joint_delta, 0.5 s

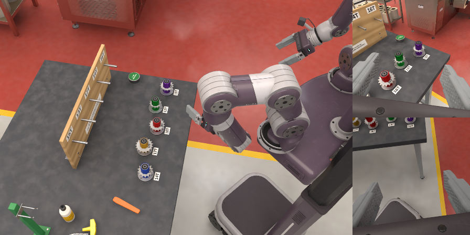R joints 26 -9 40 141 99 44 12, 312 -145 294, 48 52 -70, 72 -69 -2, 94. L joints 59 25 52 132 -62 -83 137, 335 260 258, 93 -16 -34, -26 -93 -26, 94. Torso joints 867. Base. Camera -157 820 1252, 43 -38 -82, -64 -77 3

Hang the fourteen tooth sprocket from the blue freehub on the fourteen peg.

R498498501501503500499500 L503500500500497501500500 B515478501
